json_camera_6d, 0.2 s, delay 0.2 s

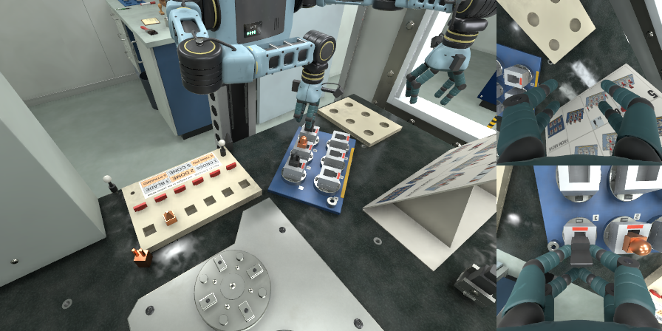R 180 -145 772, 2 71 71, -42 65 -64, 18, tips 19 -16 131, 19 19 131, -19 4 127, -19 -6 127. L 485 -188 659, 3 70 71, 99 6 -10, 60, tips 19 38 131, 19 -38 131, -19 -38 131, -19 38 131. Base. Camera 548, -2 -70 -71
{"right": {"position": [0.180, -0.145, 0.772], "rotation": [0.907, 0.285, -0.310, -0.421, 0.646, -0.637], "gripper": 0.018, "thumb": [0.019, -0.016, 0.131], "index": [0.019, 0.019, 0.131], "middle": [-0.019, 0.004, 0.127], "ring": [-0.019, -0.006, 0.127]}, "left": {"position": [0.485, -0.188, 0.659], "rotation": [0.114, -0.711, 0.694, 0.993, 0.063, -0.098], "gripper": 0.060, "thumb": [0.019, 0.038, 0.131], "index": [0.019, -0.038, 0.131], "middle": [-0.019, -0.038, 0.131], "ring": [-0.019, 0.038, 0.131]}, "base": [0.000, 0.000, 0.000]}

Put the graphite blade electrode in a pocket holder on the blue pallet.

{"right": {"position": [0.181, -0.135, 0.782], "rotation": [0.907, 0.284, -0.311, -0.421, 0.646, -0.636], "gripper": 0.004, "thumb": [0.019, 0.000, 0.125], "index": [0.019, -0.008, 0.119], "middle": [-0.019, -0.011, 0.119], "ring": [-0.019, 0.009, 0.119]}, "left": {"position": [0.486, -0.188, 0.659], "rotation": [0.114, -0.711, 0.694, 0.993, 0.063, -0.098], "gripper": 0.059, "thumb": [0.019, 0.038, 0.131], "index": [0.019, -0.038, 0.131], "middle": [-0.019, -0.039, 0.131], "ring": [-0.019, 0.038, 0.131]}, "base": [0.000, 0.000, 0.000]}
